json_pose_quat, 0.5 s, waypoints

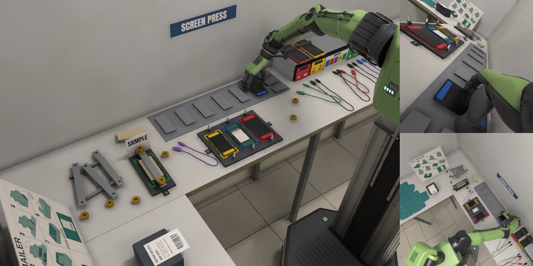R 63 -663 17, 1 1 -100, 100 -2 1, 67, tips 15 5 125, 24 88 126, 6 86 125, -10 40 66. Base. Camera 1011 445 1128, -36 -61 -70, -86 52 -1
{"arm": {"position": [0.063, -0.663, 0.017], "rotation": [0.000, 0.715, 0.700, 0.006], "gripper": 0.067, "thumb": [0.015, 0.005, 0.125], "index": [0.024, 0.088, 0.126], "middle": [0.006, 0.086, 0.125], "ring": [-0.010, 0.040, 0.066]}, "base": [0.000, 0.000, 0.000]}

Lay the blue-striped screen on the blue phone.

{"arm": {"rotation": [-0.002, 0.713, 0.701, 0.008], "gripper": 0.060, "thumb": [0.015, 0.008, 0.125], "index": [0.024, 0.084, 0.125], "middle": [0.006, 0.082, 0.125], "ring": [-0.009, 0.040, 0.065]}, "base": [0.001, 0.000, 0.000]}
